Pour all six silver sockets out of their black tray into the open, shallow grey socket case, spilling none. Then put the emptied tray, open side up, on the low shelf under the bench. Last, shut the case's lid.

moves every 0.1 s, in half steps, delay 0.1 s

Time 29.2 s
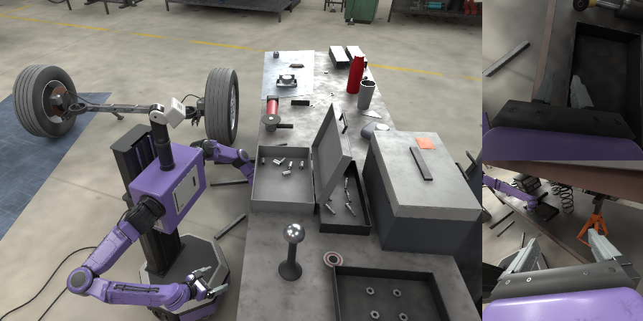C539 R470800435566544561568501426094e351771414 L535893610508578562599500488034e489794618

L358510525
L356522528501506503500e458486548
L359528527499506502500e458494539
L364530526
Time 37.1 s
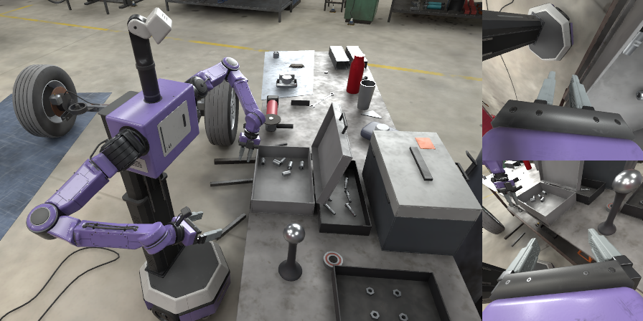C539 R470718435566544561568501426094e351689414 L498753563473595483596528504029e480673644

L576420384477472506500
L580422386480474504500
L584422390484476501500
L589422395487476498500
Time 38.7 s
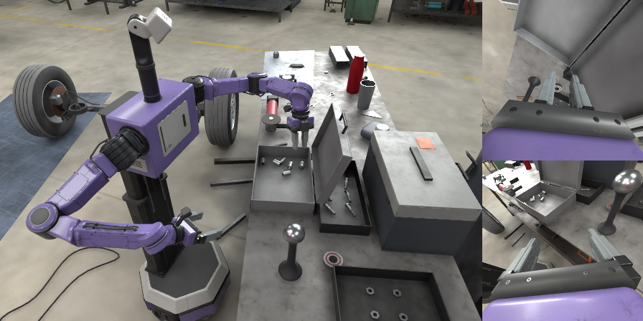C539 R470718435566544561568501426094e351689414 L556700518505598483595500530029e515668598

L588422524541512467500
L586426530541512467500
L584430533543512468500
L580434536543514468500
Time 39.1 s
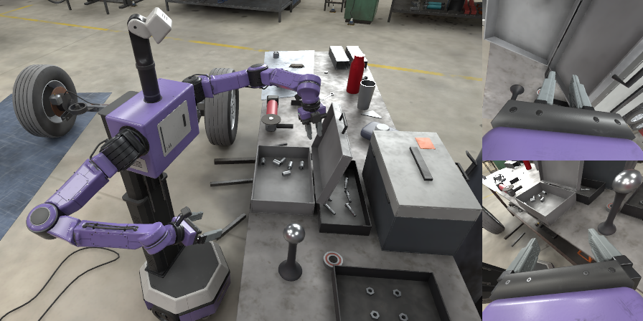C539 R470718435566544561568501426094e351689414 L571687521523597505595476520029e515653586

L579438540544514471500
L579444544544514471500
L578452546543514472500
L577464548540514473500
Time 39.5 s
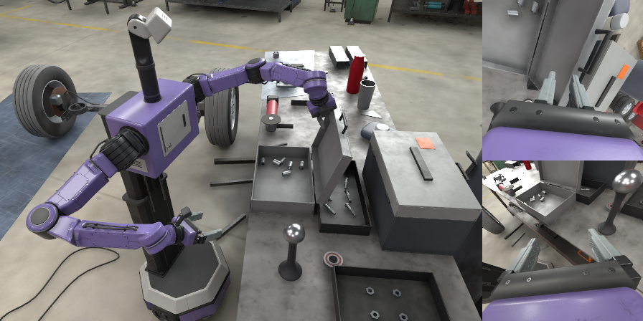C539 R470718435566544561568501426094e351689414 L582679526537590522592461508029e514647580

L567482545533512479500
L558498540525508486500
L539506529516504490500
hold
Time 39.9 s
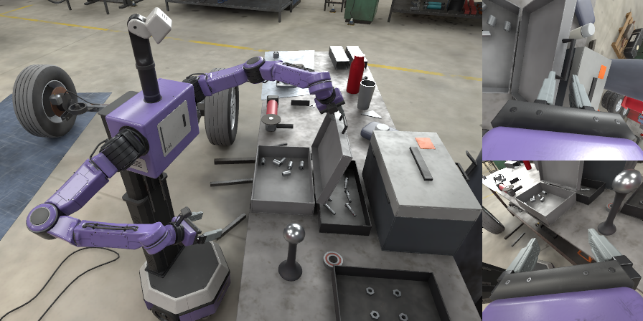C539 R470718435566544561568501426094e351689414 L592674532549580535586450495029e513645577

L510504507504502497500
hold
hold
hold
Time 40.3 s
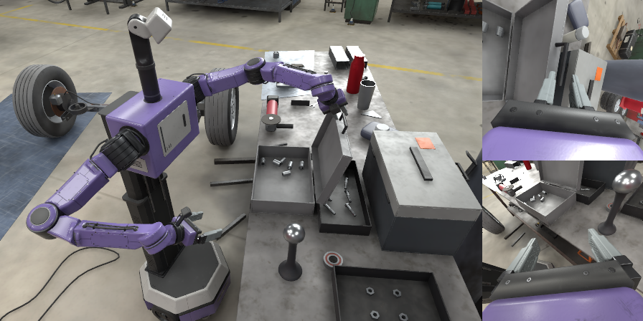C539 R470718435566544561568501426094e351689414 L595675534551578537585448492029e513645577

L507516504
L516530508
L525546513
L530552515
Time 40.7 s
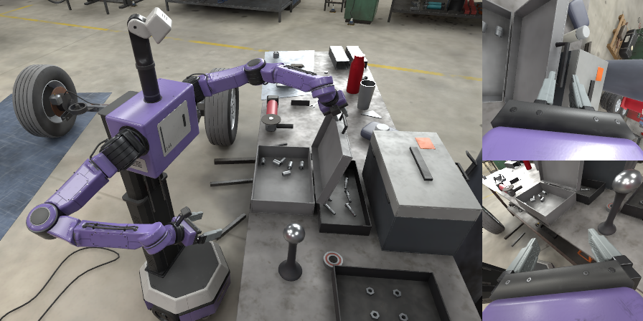C539 R470718435566544561568501426094e351689414 L596678535551578537585448492029e514646577

L531556518
L531550518
L529546519
L525538517
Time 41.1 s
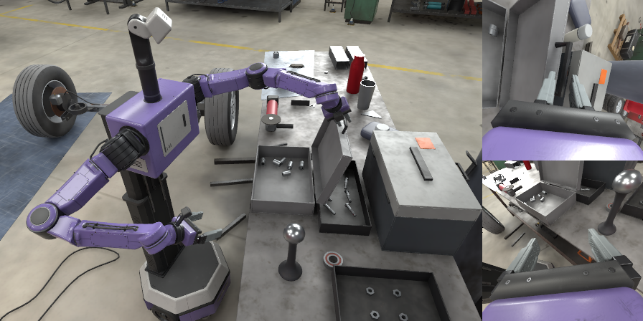C539 R470718435566545561568501426094e351689414 L601686538550578538585449492029e515651577

L516528513
hold
hold
hold
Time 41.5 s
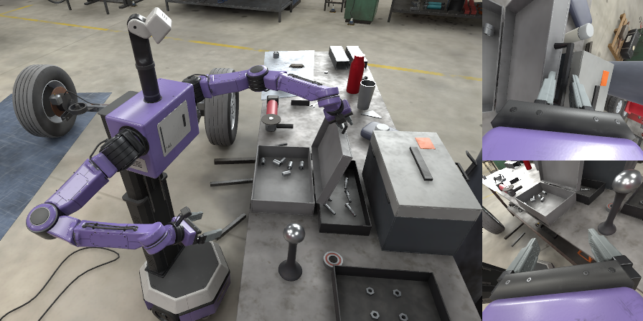C539 R470718435566544561568501426094e351689414 L604689539551578537585448492029e515654577

hold
L504506502500500500496
hold
L504504502500500500496
hold
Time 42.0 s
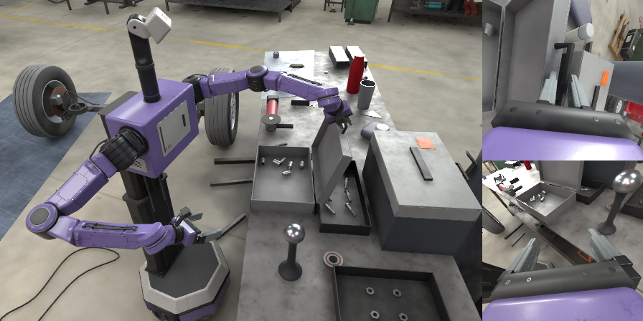C539 R470718435566544561568501426094e351689414 L604690539551578537585448492025e515654577

L502502501500500500496
hold
L499502502500500500496
hold
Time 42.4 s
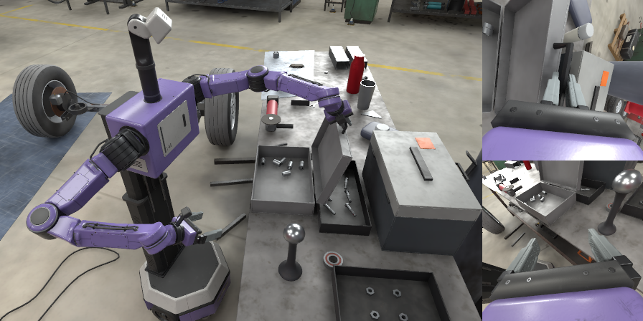C539 R470718435566544561568501426094e351689414 L604690539551578537585448492017e515654577

L497502501
L483498503
L463494506503500499496
L433488509
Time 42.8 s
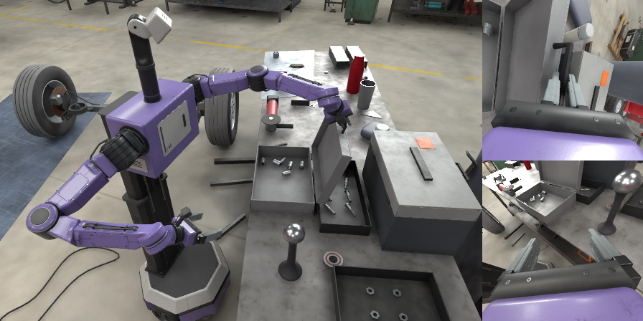C539 R470718435566544561568501426094e351689414 L603689540551578537585448492016e515654577

L404484512504500497500
L380486516
L364492517503498499500e483476588
L357502517503498499500
